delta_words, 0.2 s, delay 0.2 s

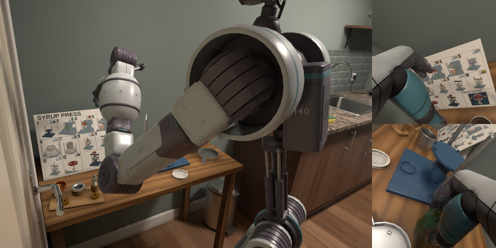R 83 620 1315, -1 100 1, -95 -1 -30, 40, tips 21 25 153, 30 86 155, 6 84 155. L -309 365 1065, 0 100 0, 81 0 -59, 119, tips 21 13 152, 30 -130 154, 6 -130 154. Base. Camera 705, 3 37 93, 100 -8 0

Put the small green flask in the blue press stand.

R left 16 up 23 near 104 tipaway 0 close 15t501516497i499490497m500496499 L near 1 B500500500
